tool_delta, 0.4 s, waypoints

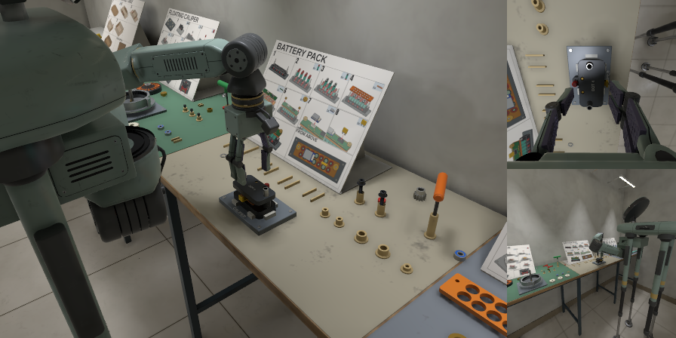R -27 460 762, 0 100 0, -82 0 -58, 60. Base. Camera 572, -3 52 86, 100 5 0

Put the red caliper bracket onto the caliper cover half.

R500500494500500500500 B500500500
